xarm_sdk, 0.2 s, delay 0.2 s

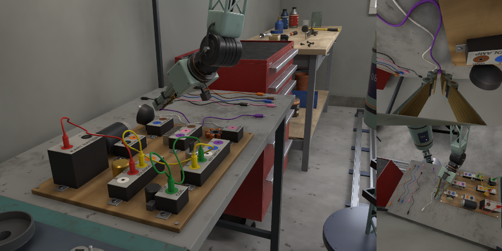R 889 -110 62, 43 -69 -58, 85 53 0, 11. Base. Camera 1008 1030 397, -17 -92 -34, -98 20 -5
arm.set_servo_cartesian([888.7, -110.0, 61.7, 179.8, 54.3, 121.9])
arm.set_gripper_position(54)
base.move(0.0, 0.0, 0.0)

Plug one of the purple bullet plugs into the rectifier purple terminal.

arm.set_servo_cartesian([857.5, -66.1, 107.8, 180.4, 36.6, 114.4])
arm.set_gripper_position(0)
base.move(-0.1, -0.1, 0.0)
